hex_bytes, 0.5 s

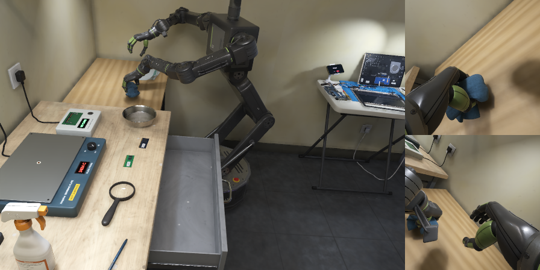R -330 649 1784, -33 93 -17, -83 -37 -42, 50, tips 15 14 124, 21 79 125, 4 79 126, -12 80 122, -28 82 109. L -341 833 1652, -4 100 0, 100 3 1, 12, tips 15 -32 123, 20 -59 125, 4 -59 124, -13 -57 123, -27 -58 109. Base. Camera 876, 5 56 83, 100 -10 0

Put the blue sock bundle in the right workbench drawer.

8008008008008008007A580080080080080080080080080080080080080080080066A81A3EE800800800FE47F289F83F80A7C58227FD7F98187FD8267FC7FF824801800800800
